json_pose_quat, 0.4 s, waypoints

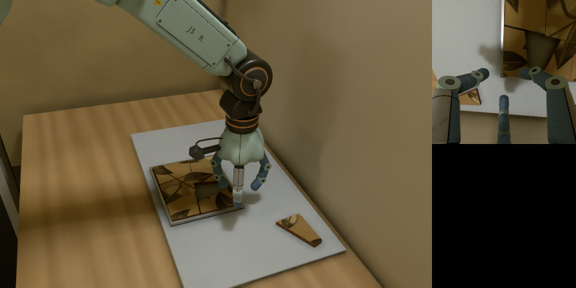R 545 -85 62, 4 -6 -100, 56 83 -3, 55, tips 0 -36 147, 31 18 147, -31 18 147. Base. Camera 218 -543 580, 40 70 -59, 88 -46 6
{"arm": {"position": [0.545, -0.085, 0.062], "rotation": [0.026, 0.294, 0.955, -0.025], "gripper": 0.055, "thumb": [0.000, -0.036, 0.147], "index": [0.031, 0.018, 0.147], "middle": [-0.031, 0.018, 0.147]}, "base": [0.000, 0.000, 0.000]}

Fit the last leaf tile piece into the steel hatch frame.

{"arm": {"position": [0.614, -0.168, 0.052], "rotation": [0.005, 0.416, 0.909, -0.002], "thumb": [0.000, -0.035, 0.147], "index": [0.031, 0.017, 0.147], "middle": [-0.030, 0.017, 0.147]}}
